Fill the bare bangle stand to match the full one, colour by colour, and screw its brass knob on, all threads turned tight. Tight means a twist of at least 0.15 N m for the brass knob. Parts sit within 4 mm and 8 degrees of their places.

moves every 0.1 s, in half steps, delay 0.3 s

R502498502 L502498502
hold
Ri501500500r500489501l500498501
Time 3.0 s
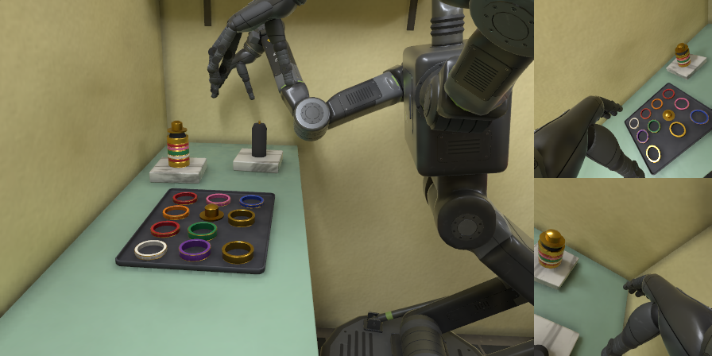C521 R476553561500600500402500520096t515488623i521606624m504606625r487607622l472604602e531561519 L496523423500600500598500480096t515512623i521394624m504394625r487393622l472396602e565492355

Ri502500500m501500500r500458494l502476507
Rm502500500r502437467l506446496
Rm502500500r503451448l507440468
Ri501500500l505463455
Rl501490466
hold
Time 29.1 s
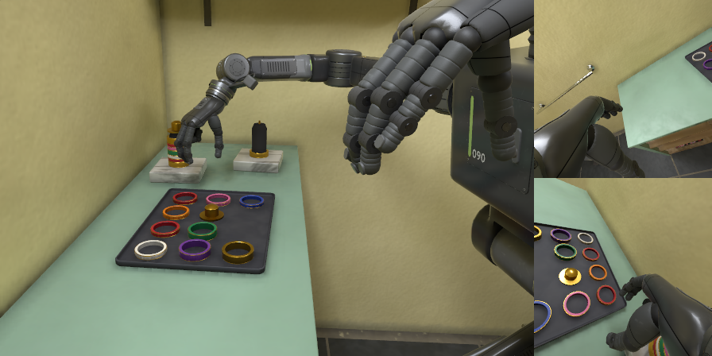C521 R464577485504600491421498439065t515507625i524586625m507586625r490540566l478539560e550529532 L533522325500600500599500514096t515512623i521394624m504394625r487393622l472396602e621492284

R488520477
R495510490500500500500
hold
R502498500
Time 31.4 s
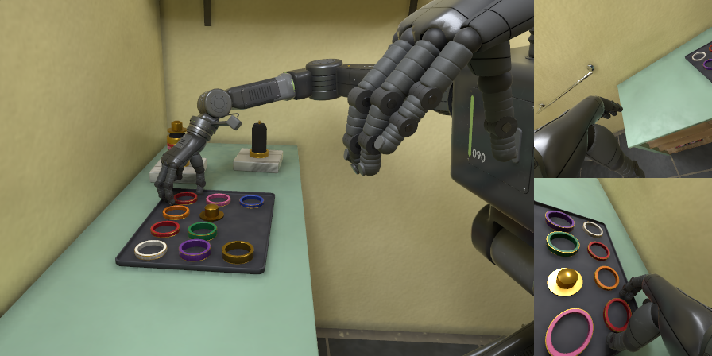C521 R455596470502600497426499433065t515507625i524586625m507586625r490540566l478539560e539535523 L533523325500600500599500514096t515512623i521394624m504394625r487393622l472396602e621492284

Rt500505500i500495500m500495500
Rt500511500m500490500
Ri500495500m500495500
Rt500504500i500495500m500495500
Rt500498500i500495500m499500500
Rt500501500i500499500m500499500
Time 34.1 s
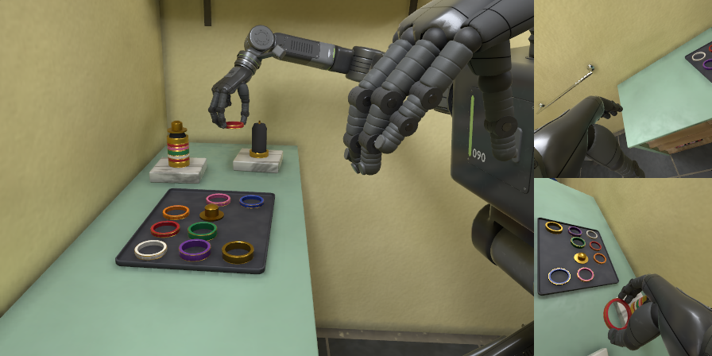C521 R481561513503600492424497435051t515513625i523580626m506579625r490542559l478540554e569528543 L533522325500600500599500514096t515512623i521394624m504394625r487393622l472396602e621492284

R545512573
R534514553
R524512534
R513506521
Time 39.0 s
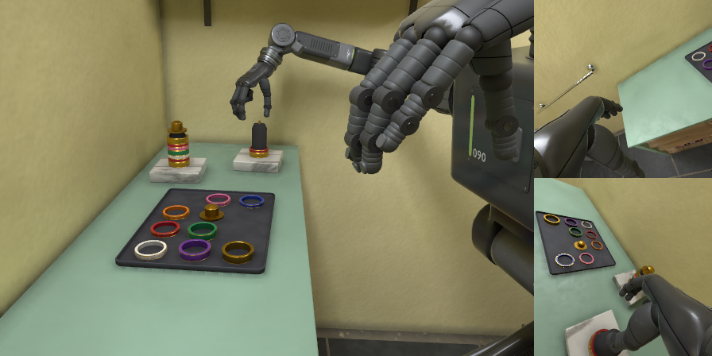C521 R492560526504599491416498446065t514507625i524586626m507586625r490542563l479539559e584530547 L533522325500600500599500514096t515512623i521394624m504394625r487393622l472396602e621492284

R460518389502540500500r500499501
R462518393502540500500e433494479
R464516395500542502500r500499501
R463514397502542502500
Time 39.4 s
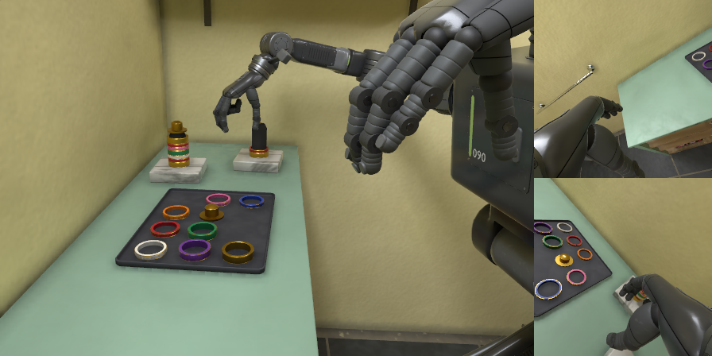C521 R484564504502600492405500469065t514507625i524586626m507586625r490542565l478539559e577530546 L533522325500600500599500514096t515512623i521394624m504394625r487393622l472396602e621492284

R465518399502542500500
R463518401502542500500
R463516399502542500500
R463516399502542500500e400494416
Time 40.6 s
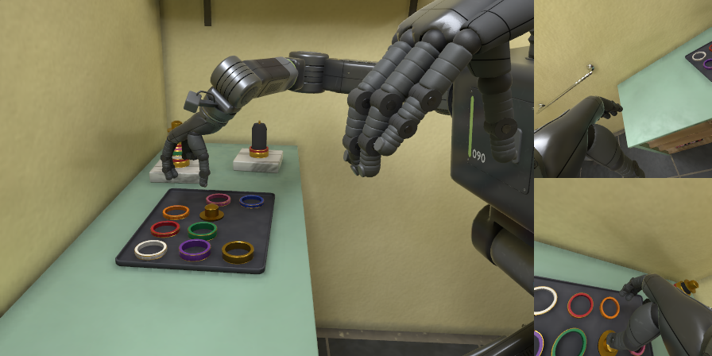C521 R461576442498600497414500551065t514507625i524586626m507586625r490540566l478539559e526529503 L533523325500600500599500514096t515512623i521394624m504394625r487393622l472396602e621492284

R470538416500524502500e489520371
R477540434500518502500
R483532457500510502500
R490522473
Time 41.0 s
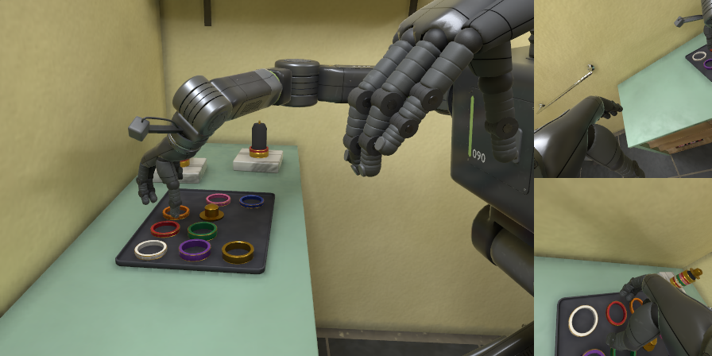C521 R453581421497600499428499570065t514507625i524586626m507586625r490540566l478539559e517531474 L533523325500600500599500514096t515512623i521394624m504394625r487393622l472396602e621492284

R497512490
hold
hold
hold
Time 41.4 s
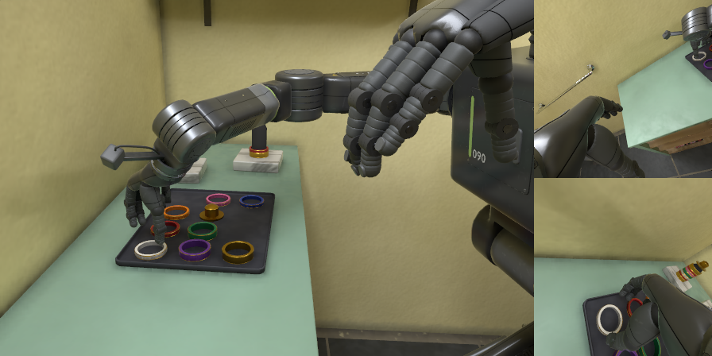C521 R450588412497600499433499574065t514507625i524586626m507586625r490540566l478539559e518535457 L533523325500600500599500514096t515512623i521394624m504394625r487393622l472396602e621492284

hold
hold
R502498506
R504498506
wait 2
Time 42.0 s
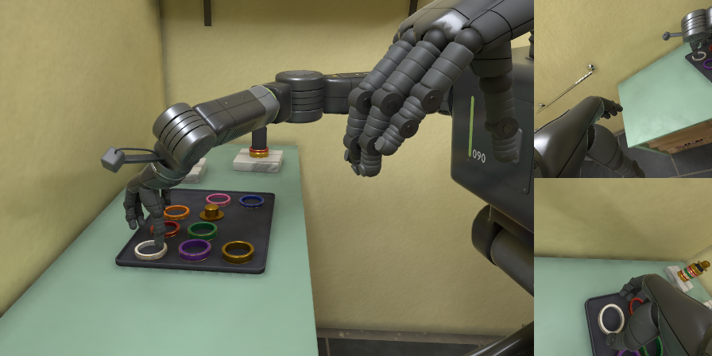C521 R450588412496600499433498574065t514507625i524586626m507586625r490540566l478539559e518535457 L533523325500600500599500514096t515512623i521394624m504394625r487393622l472396602e621492284

hold
R502506502500502500500
R504514500500504500500
R504524500500506500500
R504528500498506500500
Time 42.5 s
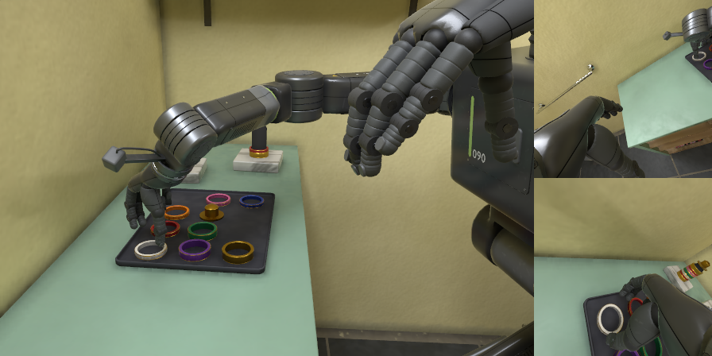C521 R450588413496600499433498574065t514507625i524586626m507586625r490540566l478539559e518535457 L533523325500600500599500514096t515512623i521394624m504394625r487393622l472396602e621492284

R502526502
R502518502
R502512502500500500500
R502508500
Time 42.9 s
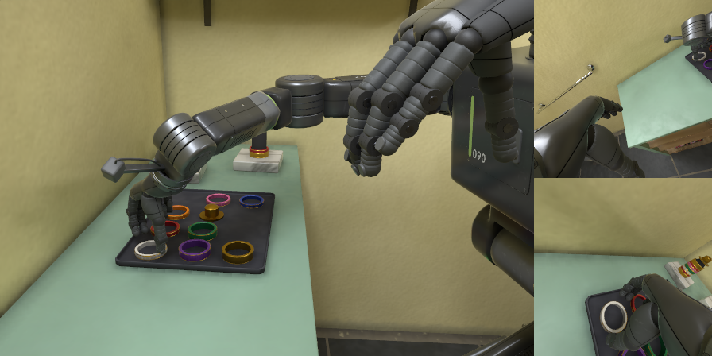C521 R450593412497600499435499576065t514507625i524586626m507586625r490540566l478539559e518538456 L533523325500600500599500514096t515512623i521394624m504394625r487393622l472396602e621492284

hold
R502500502t501499500
Rt501503500i500498500m500497500r500500499l500500499
R502500502t501504500r500500497l501500497
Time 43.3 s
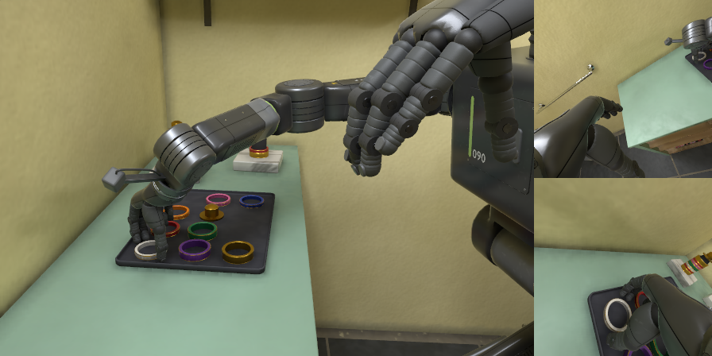C521 R450596412497600498436499577065t514507625i524586626m506586625r490540566l478539559e518540455 L533523325500600500599500514096t515512623i521394624m504394625r487393622l472396602e621492284

hold
Rt500504500i500498500m500497500r500500497l501501497
Rt500504500i500497500m500497500r500500497
R502494502m500497500l500501498
R502484502t500505500i500497500m500497500r500501498
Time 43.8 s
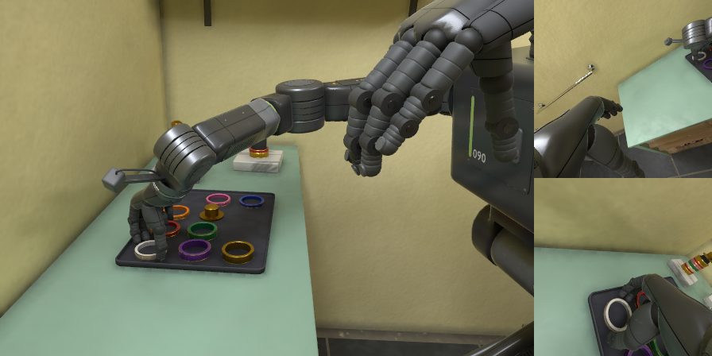C521 R450596412497600498436499577061t515509625i523584626m506584625r490540563l479539557e518540455 L533523325500600500599500514096t515512623i521394624m504394625r487393622l472396602e621492284

R502464502i500497500m500497500l500501499
R502444502t500504499i500497499m500496499r499501498
R507426513t500501500i500498500m500498500r499499506l500499505e497458518
R512418531
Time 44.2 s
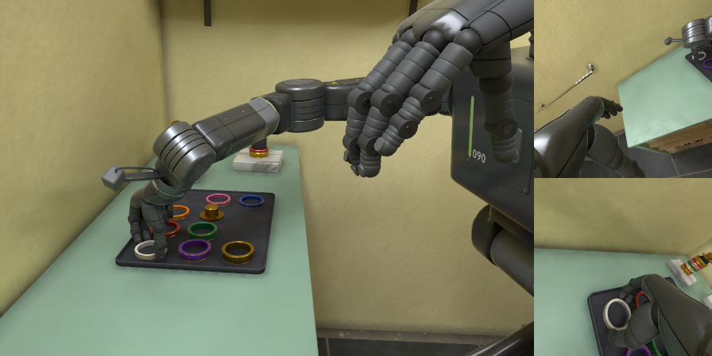C521 R450595412497600498436499577053t515513625i523581626m506580625r491541560l479540554e518539455 L533523325500600500599500514096t515512623i521394624m504394625r487393622l472396602e621492284

R510440531t500505500i500497500m500498500r500500504l500499503
Rt500503500m500498500r500500502l500499502
Rt500504499m500498500r501500500l501500500
Rt500499500r500500501l501500501
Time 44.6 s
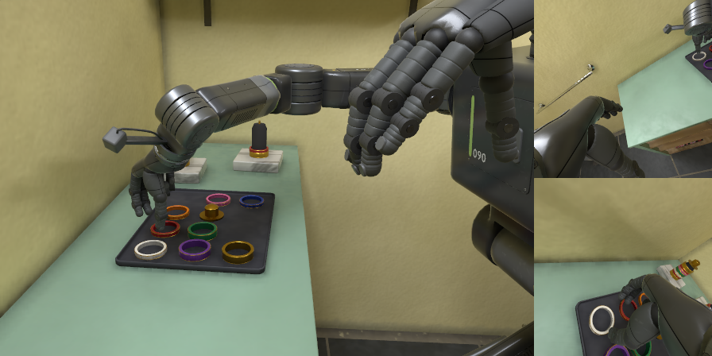C521 R452580416496600498436499577048t515515625i523578626m506578625r490540565l479539559e518532460 L533523325500600500599500514096t515512623i521394624m504394625r487393622l472396602e621492284

R502500500t500495500i500504500m500504500
R500508498500498500500t500489500i500510500m500510500
R498518494500496500500t500490500i500510500m500510500
R495532488500494500500
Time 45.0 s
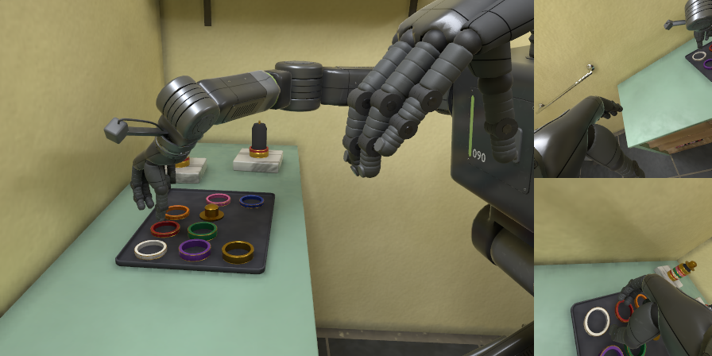C521 R452579416497600498436499577043t515518624i523576625m506576625r490540566l479539559e517531462 L533523325500600500599500514096t515512623i521394624m504394625r487393622l472396602e621492284

R495536484500494502500
R495530486
R499518492
R500506498500500500500
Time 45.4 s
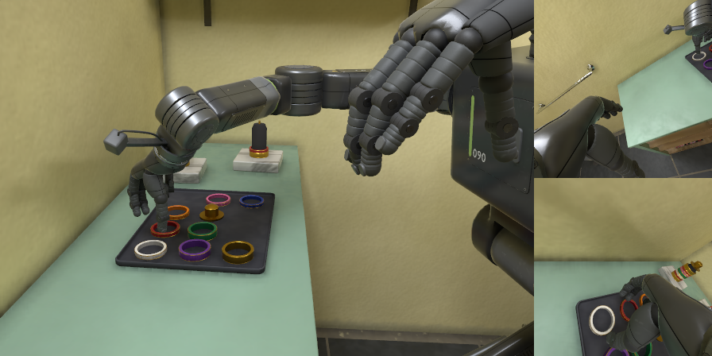C521 R451583415497600498434499575063t515508624i523586625m506586625r490540566l479539560e517533460 L533523325500600500599500514096t515512623i521394624m504394625r487393622l472396602e621492284

R502500500
hold
hold
R502506502500502500500
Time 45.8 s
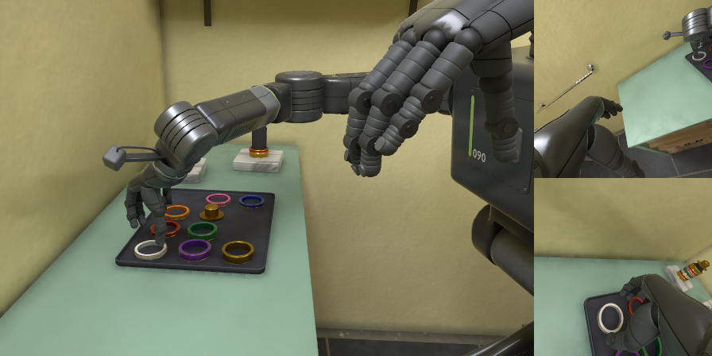C521 R450588412497600499433499574064t515507624i523586625m506586625r490540566l479539560e518535457 L533523325500600500599500514096t515512623i521394624m504394625r487393622l472396602e621492284

R502516504500504500500
R502528504498504500500
R500530504498504500500
R502526502500504500500
R502520500
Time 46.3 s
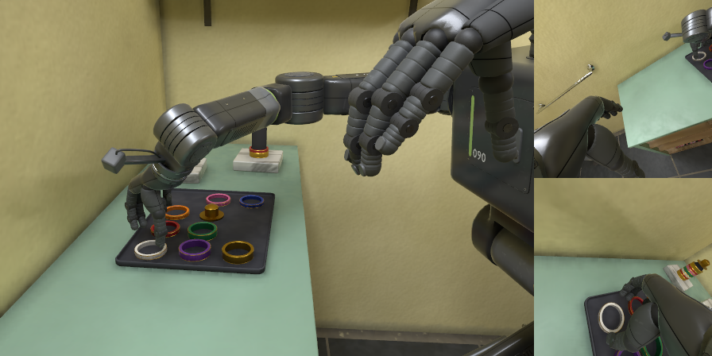C521 R450589412497600499433499574064t515507624i523586625m506586625r490540566l479539560e518536457 L533523325500600500599500514096t515512623i521394624m504394625r487393622l472396602e621492284

R502514500
R502508502
hold
R502500502
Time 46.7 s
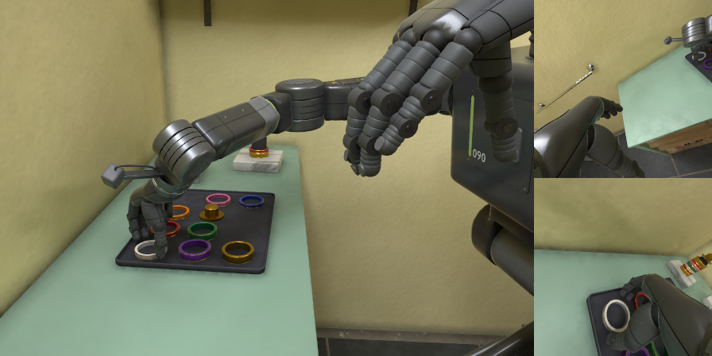C521 R450595413497600499436499576064t515507624i523586625m506586625r490540566l479539560e518539455 L533523325500600500599500514096t515512623i521394624m504394625r487393622l472396602e621492284

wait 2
Rt500506500i500494500m500494500
Rm500490500
Ri500495500m500495500
Rt500505500i500495500m500495500
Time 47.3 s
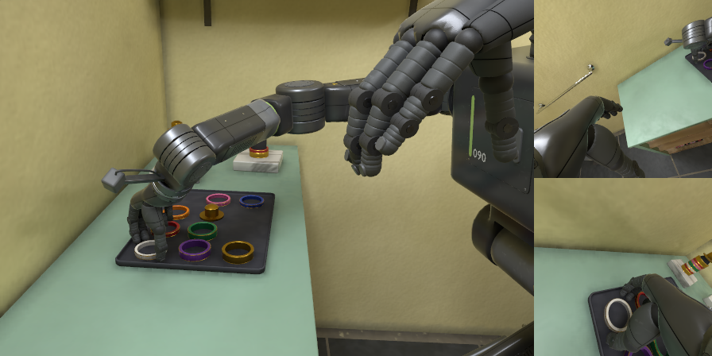C521 R450596412497600499435499576064t515507624i523586625m506586625r490540566l479539560e519540455 L533523325500600500599500514096t515512623i521394624m504394625r487393622l472396602e621492284

Ri500495500
Rt500505500
Rt500504500i500499500m500499500r500500499l500500499
Rt500507500m500499500r500500497l500500497
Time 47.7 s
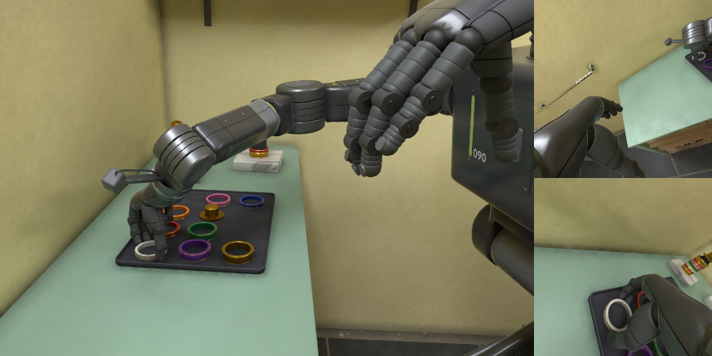C521 R450596412497600499435499576055t515510624i523580625m506579625r490540566l479539560e519540455 L533523325500600500599500514096t515512623i521394624m504394625r487393622l472396602e621492284

R502494502
R502484504i500498500m500497500r500500497l501500497
R502464504i500497500r500500497
R502444502m500496499r500500497l500501498e498466506
R505426512
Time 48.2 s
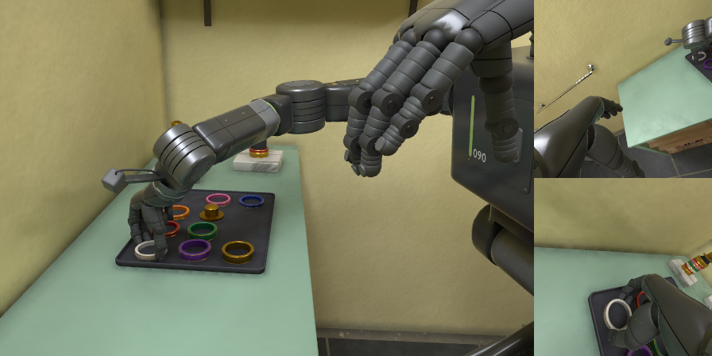C521 R450596412497600499435499576052t515512625i524578625m506578625r490540564l479539557e519540455 L533523325500600500599500514096t515512623i521394624m504394625r487393622l472396602e621492284

R512416531498500502500
R522422560r500501499l500501499
R534440589
R540462607e509480621
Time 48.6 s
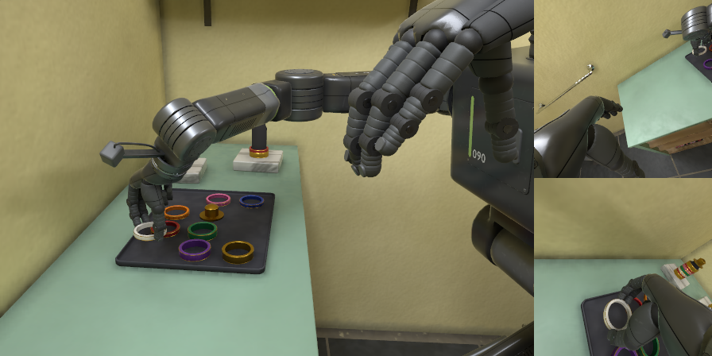C521 R451585414497600499435499576051t515512625i524578625m506578625r490540561l479540555e518535457 L533523325500600500599500514096t515512623i521394624m504394625r487393622l472396602e621492284

R542474613500500500500e517486622
R542476613e527488618
R544478613500500500500e534494613
R544476613e542492609
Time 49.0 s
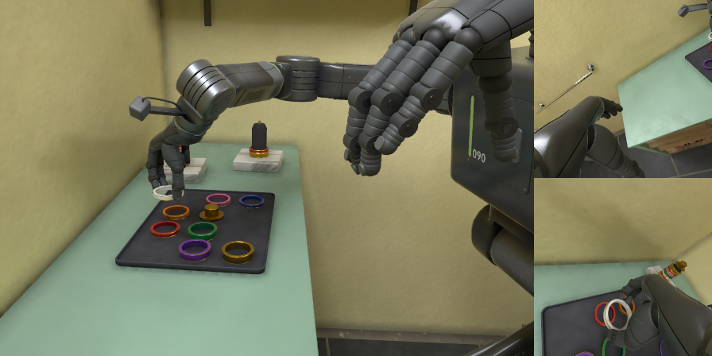C521 R456574428496600498435499576051t515512625i524578625m506578625r490541560l478541554e518529477 L533523325500600500599500514096t515512623i521394624m504394625r487393622l472396602e621492284

R544480613498500500500e550496608
R542476615498500502500e559494605
R542478613e563494595
R542476613
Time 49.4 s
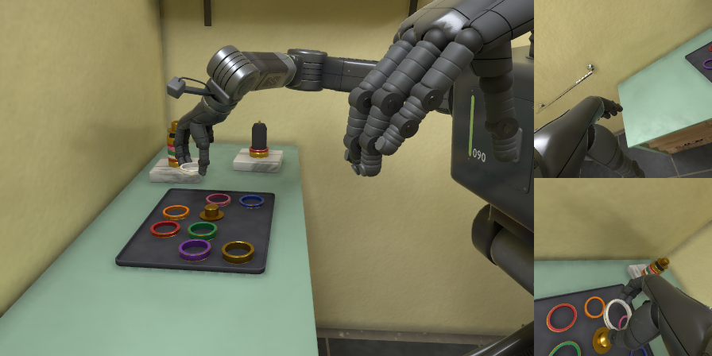C521 R465570453495600497435498576051t515512625i524578625m506578625r490541560l478541554e524527500 L533523325500600500599500514096t515512623i521394624m504394625r487393622l472396602e621492284

R544478613498500500500
R542478611
R542476611500502502500
R542476611500502502500t501506499r500501499
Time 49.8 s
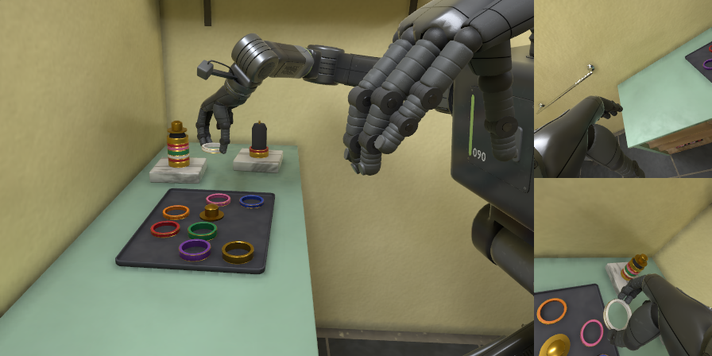C521 R472566473493600496435498576051t515512625i524578625m506578625r490541560l478541554e537526520 L533522325500600500599500514096t515512623i521394624m504394625r487393622l472396602e621492284

R542476611
R542480611
R542482611500500502500
R542490611
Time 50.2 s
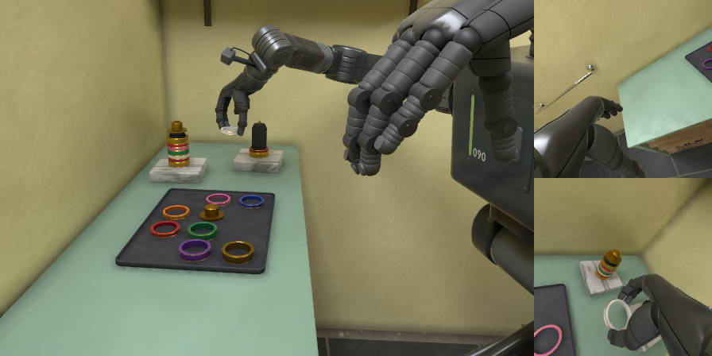C521 R481561498492600495436499577051t515512624i524578625m506578625r490542559l478541554e554527535 L533523325500600500599500514096t515512623i521394624m504394625r487393622l472396602e621492284

R542500609
R539510601
R534516585
R523516564500500502500
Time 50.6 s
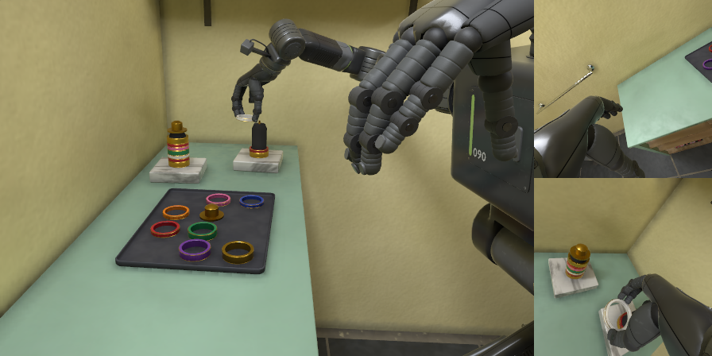C521 R489558520491599495436498577051t516512624i524578625m506578625r490542559l478541554e573529544 L533522325500600500599500514096t515512623i521394624m504394625r487393622l472396602e621492284

R517512543
R510508525
hold
R500500502
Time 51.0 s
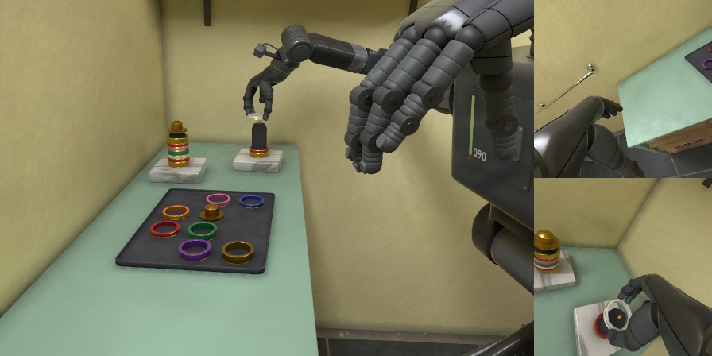C521 R495562537490599495436498576051t516512624i524578625m506578625r490542559l478541554e588530548 L533522325500600500599500514096t515512623i521394624m504394625r487393622l472396602e621492284

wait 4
R498498496
R498498494
hold
hold
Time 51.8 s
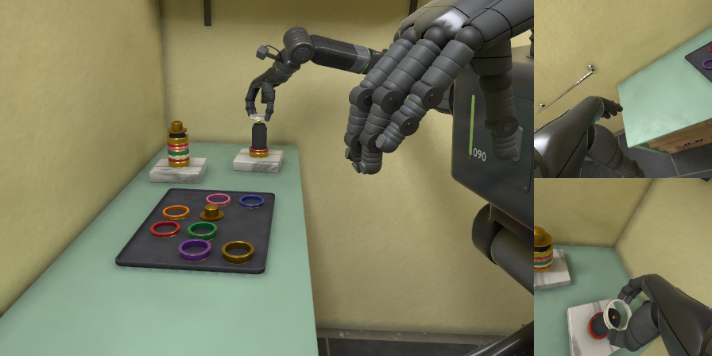C521 R496562539490599495436498577051t516512624i524578625m506578625r490542559l478541554e591530548 L533522325500600500599500514096t515512623i521394624m504394625r487393622l472396602e621492284

hold
R500506500
R502514500
R502530500e506506502
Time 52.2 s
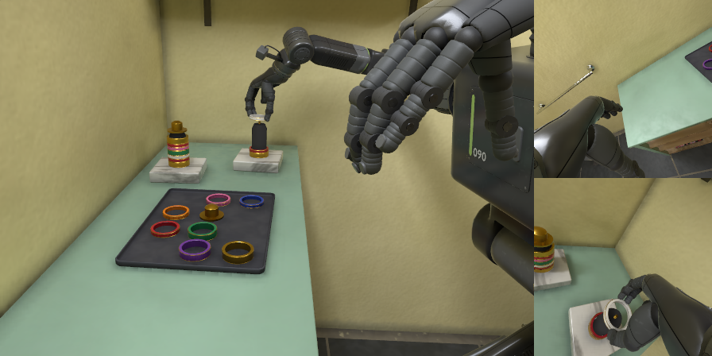C521 R496562538490599495436498577051t516512624i524578625m506578625r490542559l478541554e590530548 L533522325500600500599500514096t515512623i521394624m504394625r487393622l472396602e621492284

R502542498e506508502
R500556498
R500560498
R502560500
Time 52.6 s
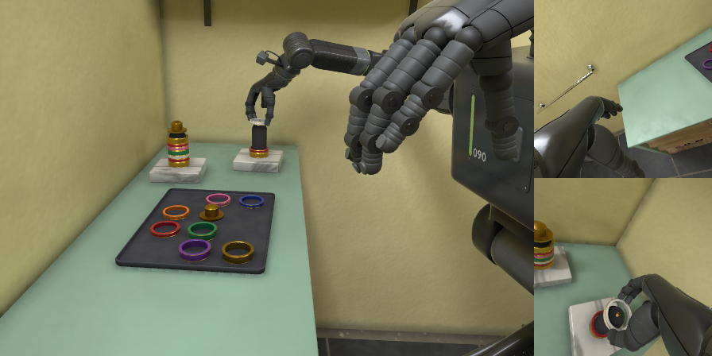C521 R496567538490599495436498577051t516512624i524578625m506578625r490542559l478541554e591530548 L533523325500600500599500514096t515512623i521394624m504394625r487393622l472396602e621492284

R500550498
R500536498
R500524498
R500510500
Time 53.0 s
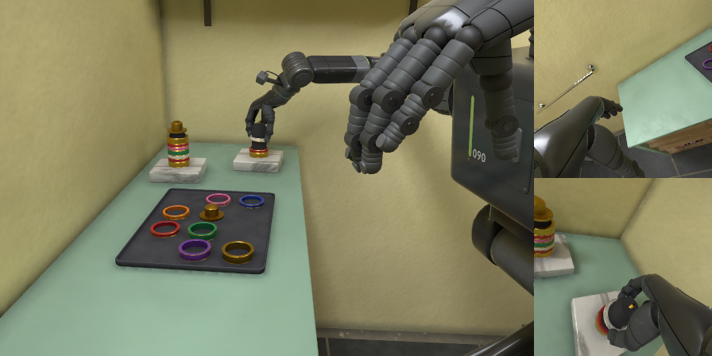C521 R497579538490599495436498577051t516512624i524578625m506578625r490542559l478541554e592531548 L533522325500600500599500514096t515512623i521394624m504394625r487393622l472396602e621492284

hold
Rt499506500
R500498498
hold
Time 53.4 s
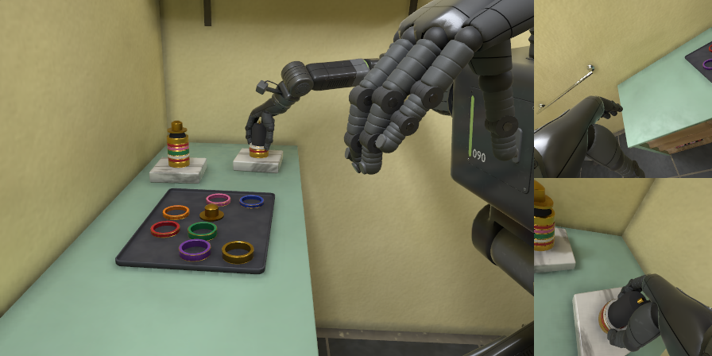C521 R496583538490599495436498577051t516512624i524578625m506578625r490542559l478541554e592531548 L533522325500600500599500514096t515512623i521394624m504394625r487393622l472396602e621492284

Rt500503500i500499500m500499500
R500496498t501500500i500501500m500499500
Rt501499500m500501500
R500494498t500498500i500502500m500502500
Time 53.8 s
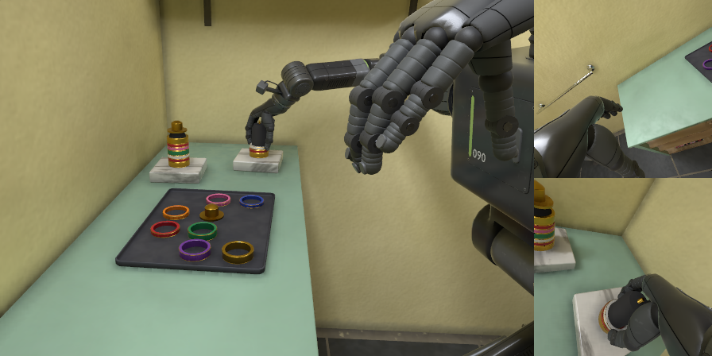C521 R497583538490599495436498577051t515512624i524578626m506578625r490542559l478541554e592531548 L533522325500600500599500514096t515512623i521394624m504394625r487393622l472396602e621492284

R500486500t500498500i500502500m500503500
R500472500t500497500i500503500m500503500
R500450500t500496500i500507500m500506500r500500502l500499502
R500428500t500498500r500500503l500499504
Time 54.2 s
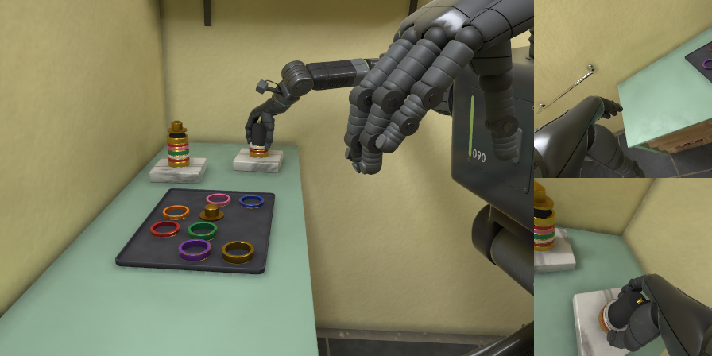C521 R497583538490599495436498577055t515510624i524579626m506580625r490542559l478541554e592531548 L533522325500600500599500514096t515512623i521394624m504394625r487393622l472396602e621492284

R498410494500496500500r500501503
R495406484500492498500r500500502l501499503
R491426461500486498500m500501500r500500502l501499502
R483462431500478500500
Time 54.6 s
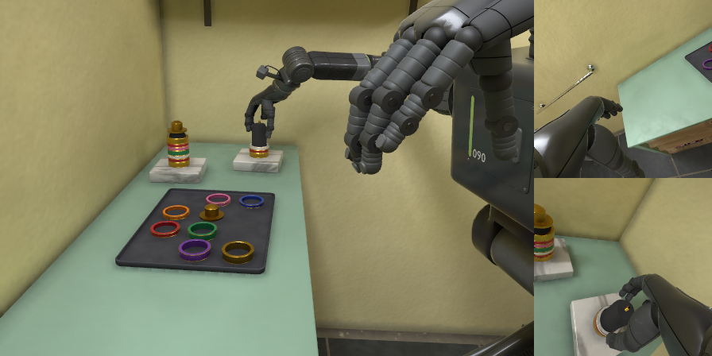C521 R496572538490599495436498577064t515507624i524586626m507586625r490542562l478540557e592531548 L533522325500600500599500514096t515512623i521394624m504394625r487393622l472396602e621492284

R477496406500470500500r500500502l500500501
R474514392500466500500r500499501
R476520392500462500500
R476520394500460500500r500499501
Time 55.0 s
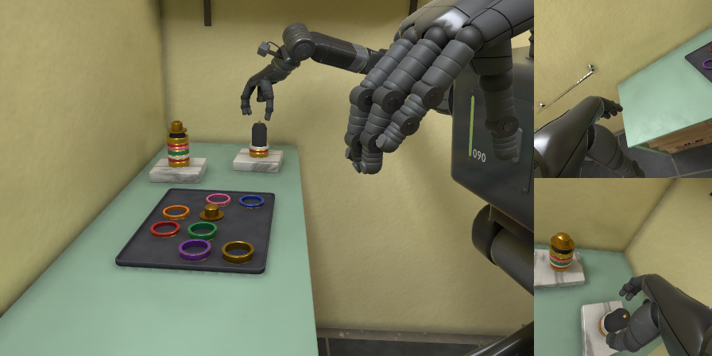C521 R495560531491599494429498570065t515507624i524587626m507586625r490542564l479539559e588530548 L533522325500600500599500514096t515512623i521394624m504394625r487393622l472396602e621492284

R477520400500460500500e455496491
R477518402500460500500e453492487
R479516406500462500500
R479518406500462500500
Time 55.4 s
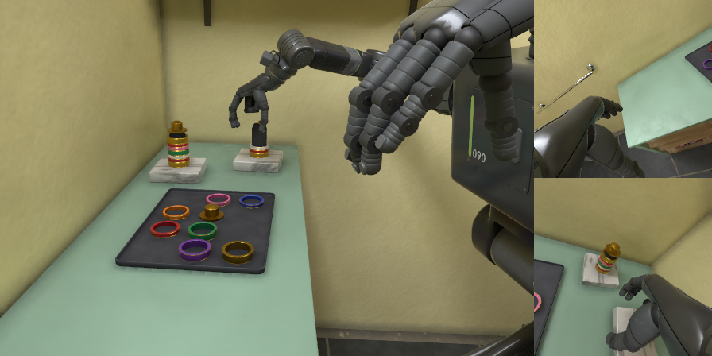C521 R489564508493599492412498547065t515507624i524587626m507587625r490541565l479539560e579530546 L533522325500600500599500514096t515512623i521394624m504394625r487393622l472396602e621492284

R479518406500460500500
R478516410500460500500
R478518410500460500500e450498476
R479518406498460500500
